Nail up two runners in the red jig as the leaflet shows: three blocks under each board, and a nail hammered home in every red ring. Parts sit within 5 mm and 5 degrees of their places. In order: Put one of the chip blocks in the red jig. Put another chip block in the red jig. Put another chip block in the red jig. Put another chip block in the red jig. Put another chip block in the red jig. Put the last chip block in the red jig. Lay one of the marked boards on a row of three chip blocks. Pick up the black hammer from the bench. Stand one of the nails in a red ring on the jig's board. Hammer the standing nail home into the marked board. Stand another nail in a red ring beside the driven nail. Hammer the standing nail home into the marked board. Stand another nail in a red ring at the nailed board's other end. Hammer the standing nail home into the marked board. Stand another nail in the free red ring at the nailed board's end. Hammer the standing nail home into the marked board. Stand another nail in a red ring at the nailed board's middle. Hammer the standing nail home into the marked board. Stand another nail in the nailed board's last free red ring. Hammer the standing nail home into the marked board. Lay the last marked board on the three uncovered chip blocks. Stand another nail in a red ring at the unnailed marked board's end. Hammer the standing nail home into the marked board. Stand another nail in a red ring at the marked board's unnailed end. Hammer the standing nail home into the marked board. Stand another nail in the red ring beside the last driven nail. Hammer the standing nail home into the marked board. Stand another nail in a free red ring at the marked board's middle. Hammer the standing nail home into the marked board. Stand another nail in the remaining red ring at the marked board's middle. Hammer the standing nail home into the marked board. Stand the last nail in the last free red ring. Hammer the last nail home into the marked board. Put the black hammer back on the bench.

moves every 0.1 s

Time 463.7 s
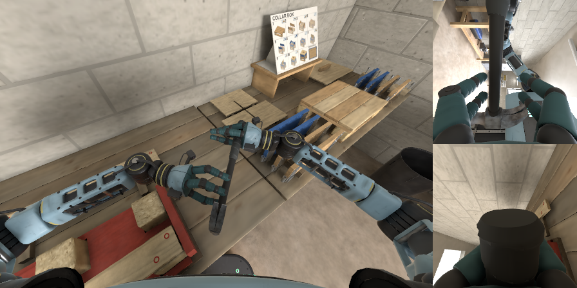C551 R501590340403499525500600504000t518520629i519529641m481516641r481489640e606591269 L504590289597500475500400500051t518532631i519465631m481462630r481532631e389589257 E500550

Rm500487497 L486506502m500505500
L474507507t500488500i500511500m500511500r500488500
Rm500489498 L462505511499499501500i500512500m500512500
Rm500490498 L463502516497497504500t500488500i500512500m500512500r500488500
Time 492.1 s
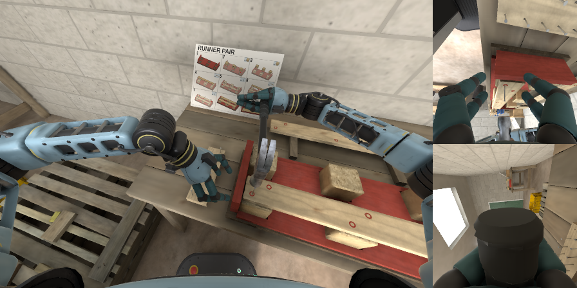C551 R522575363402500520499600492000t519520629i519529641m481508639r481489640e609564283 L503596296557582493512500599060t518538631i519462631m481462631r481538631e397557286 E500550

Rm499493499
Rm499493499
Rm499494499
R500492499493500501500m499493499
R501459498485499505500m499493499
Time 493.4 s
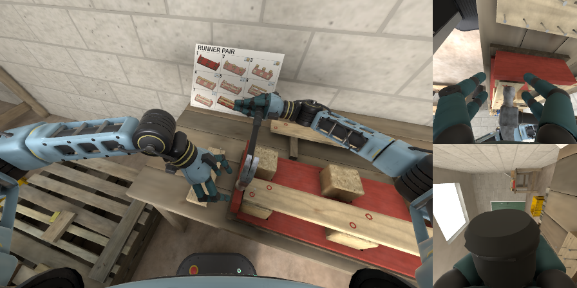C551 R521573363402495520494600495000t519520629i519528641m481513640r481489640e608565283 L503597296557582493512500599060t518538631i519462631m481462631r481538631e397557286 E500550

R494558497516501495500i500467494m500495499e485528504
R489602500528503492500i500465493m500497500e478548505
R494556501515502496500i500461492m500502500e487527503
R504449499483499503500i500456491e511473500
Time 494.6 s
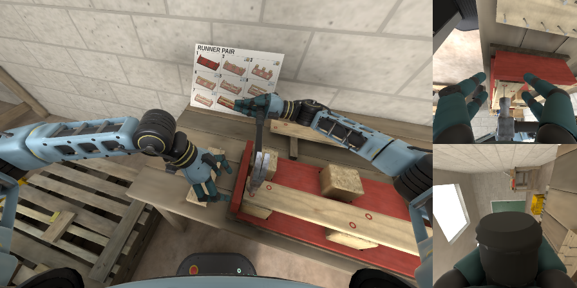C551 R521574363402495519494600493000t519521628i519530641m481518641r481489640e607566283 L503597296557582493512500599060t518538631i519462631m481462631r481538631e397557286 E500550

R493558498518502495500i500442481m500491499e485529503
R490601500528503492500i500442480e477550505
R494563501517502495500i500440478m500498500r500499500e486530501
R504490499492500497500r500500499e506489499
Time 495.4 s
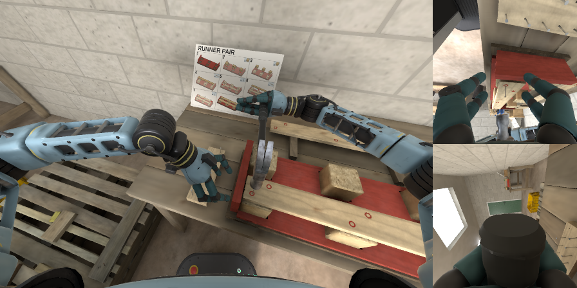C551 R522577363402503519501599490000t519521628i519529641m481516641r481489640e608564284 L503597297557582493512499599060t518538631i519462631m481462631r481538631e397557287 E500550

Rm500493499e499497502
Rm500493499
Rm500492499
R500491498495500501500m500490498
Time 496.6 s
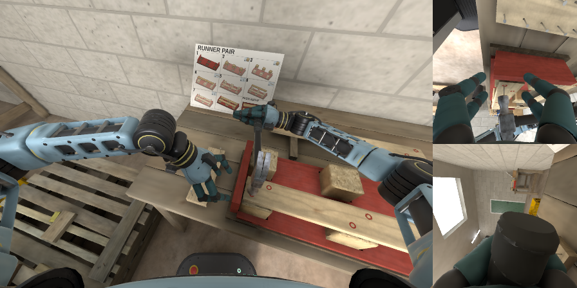C551 R520587364402493519494600505000t519521628i519530641m481503638r481489640e604573284 L503597296557582493512500599060t518538631i519462631m481462631r481538631e397557285 E500550

R504452496486500502500m500506501e511476500
R494557498518502495500i500454488m500498500r500501500e483530505
R490601501529503492500i500452487e474549506
R495556501516502496500i500450486e485527504
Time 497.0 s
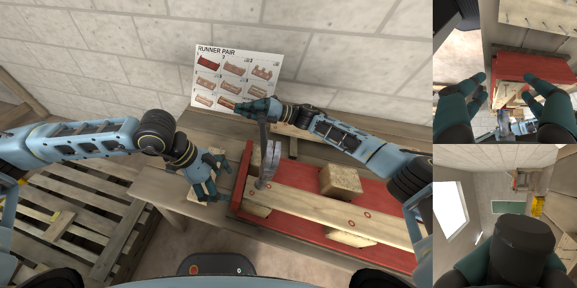C551 R520588364402494520495600508000t519521628i519531641m481511640r481489640e603574285 L503597297557582493512499599060t518538631i519462631m481462631r481538631e397557287 E500550

R504450499483499503500i500445483e512474500
R510387495464497507500i500443482m500501500r500499500e525443497
R504451496486499503500i500441480m500498500r500501500e510477500
R494558498518502496500i500445482m500492499e483530504
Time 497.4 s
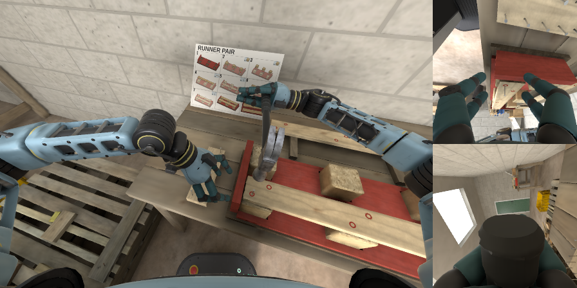C551 R522568364402493519490599488000t519521628i519530641m481516641r481489640e608564284 L503596296557582493512499599060t518538631i519462631m481462631r481538631e397557287 E500550

R490601501529503492500i500443481m500495499e473550506
R494556501516502496500i500441479m500498499e485527503
R504450499483500503500r500499500e513475499
R510387495464498507500i500440479r500499500e526444497
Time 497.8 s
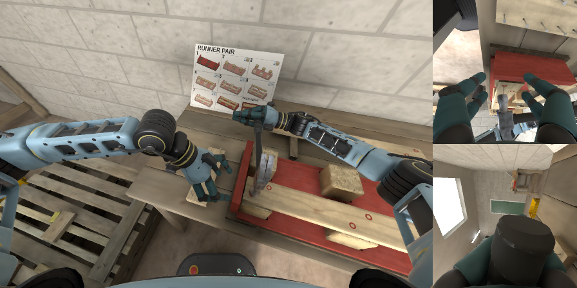C551 R520588364402493520494600505000t519521628i519530641m481510639r481489640e603573284 L503597296557582493512500599060t518538631i519462631m481462631r481538631e397557285 E500550

R504451496486500502500e511477500
R493557498518502495500i500457489m500492499e483529505
R490601501529503492500i500454488m500495500e473549507
R495556501516501496500i500452487e484528504
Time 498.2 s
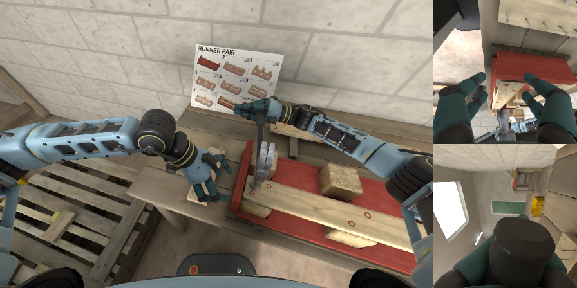C551 R520589365402494520495600508000t519522628i519531641m481510640r481487640e603574285 L503597297557582493512499599060t518538631i519462631m481462631r481538631e397557287 E500550

R505449499483499504500i500450487e513475498
R511386494464497507500i500446484e526443497
R504449495486499503500i500445484m500498499e511476500
R493556498518502495500i500444482m500492499e483528505
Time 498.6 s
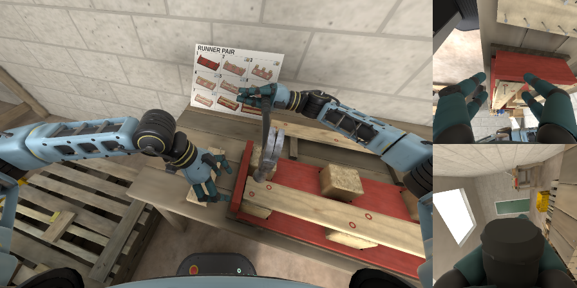C551 R522570364402493520491599490000t519521628i519531641m481518641r481487640e608564283 L503597296557582493512500599060t518538631i519462631m481462631r481538631e397556286 E500550

R490600501529503492500i500442481m500495499e473549507
R494562501517502495500i500441480r500501500e483530503
R503491498492500497500r500501500e507489498
R508449494476500497500r500501500e521462497
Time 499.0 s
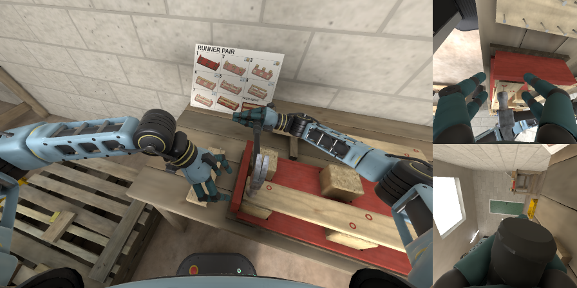C551 R520592364402495520496600508000t519521628i519530641m481510640r481486640e602574284 L503597296557582493512500599060t518538631i519462631m481462631r481538631e397557285 E500550

R509449494477500497500e519463497
R506470497m500499500e509479499
Rm500496499e501493502
Rm500495499
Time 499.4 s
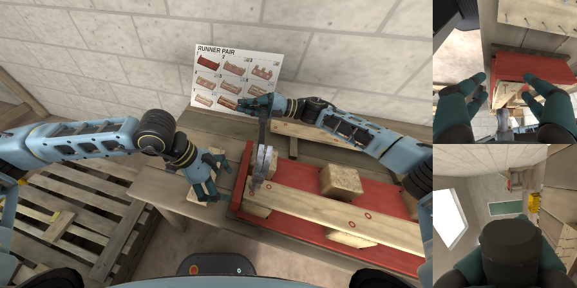C551 R523580364402501520499600491000t519521628i519530641m481517641r481487640e608565284 L503597297557582493512500599060t518538631i519462631m481462631r481538631e397557286 E500550

hold
Rm500490498
R499497497m500489498
R500475498491499504500m500488498
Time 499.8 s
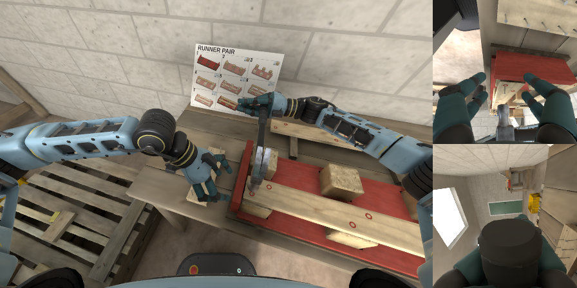C551 R523580364402501520499600492000t519521628i519530641m481515640r481487640e608565283 L503596296557582493512500599060t518538631i519462631m481462631r481538631e397556286 E500550

R501436498482499511500m500487498e505479500
R498459499492499510500e500493502
R491549500519501501500m500488498e482532506
R487609500534503494500m500492498e470555508
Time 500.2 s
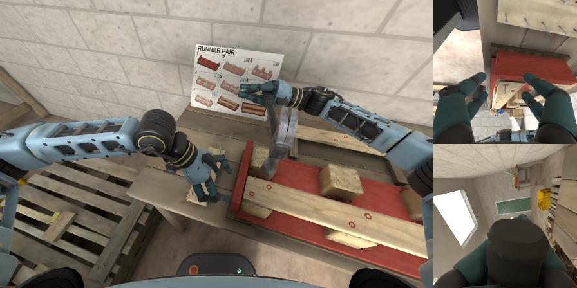C551 R522571364402492519490599491000t519521628i519530641m481507639r481487640e607566284 L503597297557582494512499599060t518538631i519462631m481462631r481538631e397557287 E500550

R490593500528503494500m500493498e474546505
R498503499499501500500e500502499
R508403496467498505500m500503501e525452496
R509407495471498505500m500507502r500501500e523455497
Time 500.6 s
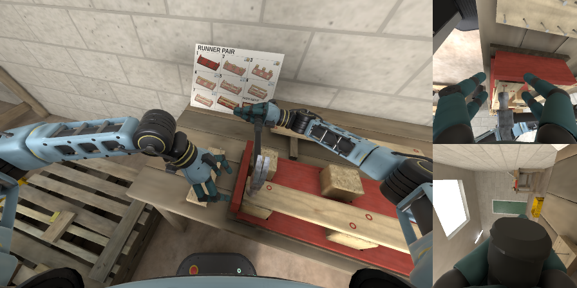C551 R521582364402492519492600501000t519521628i519530641m481506639r481487640e605571284 L503597296557582493512500599060t518538631i519462631m481462631r481538631e397556286 E500550

R499509497504501499500m500502500r500501500e496505502
R491590499526503493500i500457490m500497499e474544508
R490589502526503493500i500454488e475542506
R499503500501501499500i500452488e499502501
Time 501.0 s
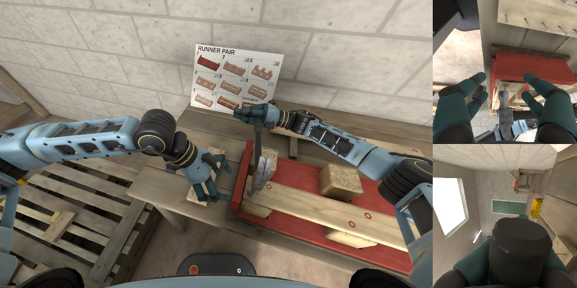C551 R520592364402492519494599512000t519522628i519531641m481509639r481487640e601576285 L503597297557582493512500599060t518538631i519462631m481462631r481538631e397557286 E500550

R509403497469498506500i500447485e524452497
R509407495472498506500i500445483r500501500e523456496
R499509497504501499500i500443482r500501500e496506502
R490590499526502493500i500450486m500496500e473544507
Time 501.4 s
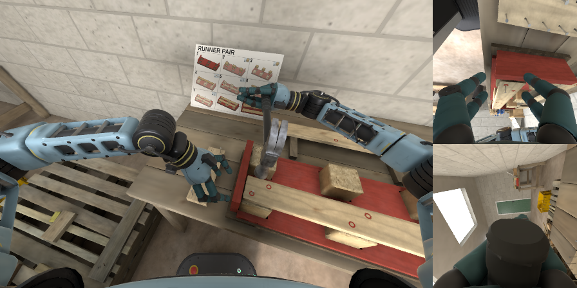C551 R522572365402492520490599494000t519521628i519530641m481513640r481487640e607566285 L503596297557582494512499599060t518538631i519462631m481462631r481538631e397557287 E500550

R491589501526502493500i500448485m500497500e474543506
R499503500500500499500i500446483e499501501
R508403497469498506500t500532466i500443482e525452496
R508406495472499506500i500441480m500499500r500501500e524455496
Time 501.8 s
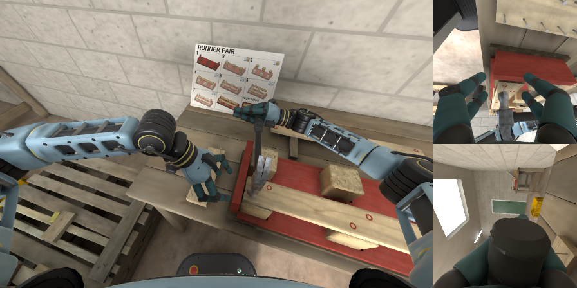C551 R521582364402492519492600501000t519521628i519530641m481514640r481487640e604570284 L503597296557582493512500599060t518538631i519462631m481462631r481538631e397556285 E500550

R499509497505501499500i500442481m500501500e495506502
R491591499526503493500t500533465i500460492m500495499e474545506
R491589501526502493500i500458491m500496499e474543506
R499504500500501499500i500453488m500497499r500501500e500502500
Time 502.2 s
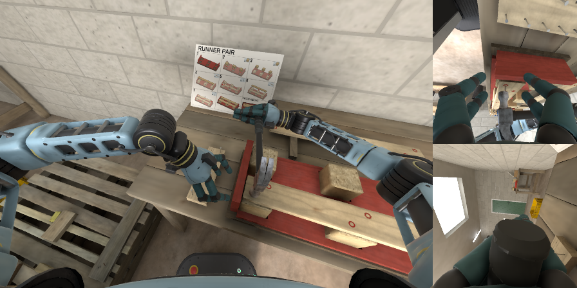C551 R520592365402492519494599513000t519522627i519532641m481512640r481487640e601576285 L503597297557582493512500599060t518538631i519462631m481462631r481538631e397557286 E500550

R508402497469498506500t500532465i500450487e525451496
R508407495472499506500i500447486r500501500e523456497
R498509497505501499500i500446484r500501500e495506502
R491591499526503493500i500461493m500495500e474544507
